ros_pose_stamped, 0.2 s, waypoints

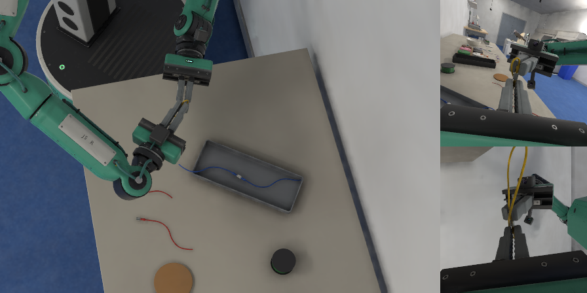R 548 -407 198, -6 100 -1, -100 -6 4, 4. L 542 -391 167, 44 -90 2, -89 -44 10, 4. Camera 947 -979 1703, -17 33 -93, 84 54 4
right_pose: {position: {x: 0.5482, y: -0.4069, z: 0.1984}, orientation: {x: -0.508, y: 0.498, z: 0.522, w: 0.471}}
right_gripper: {position: 0.0045}
left_pose: {position: {x: 0.5419, y: -0.3906, z: 0.1666}, orientation: {x: 0.615, y: -0.338, z: 0.585, w: 0.406}}
left_gripper: {position: 0.0045}

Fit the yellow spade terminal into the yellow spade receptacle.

right_pose: {position: {x: 0.5471, y: -0.4049, z: 0.2031}, orientation: {x: -0.511, y: 0.503, z: 0.520, w: 0.465}}
right_gripper: {position: 0.0000}
left_pose: {position: {x: 0.5417, y: -0.3920, z: 0.1707}, orientation: {x: 0.610, y: -0.336, z: 0.589, w: 0.408}}
left_gripper: {position: 0.0000}
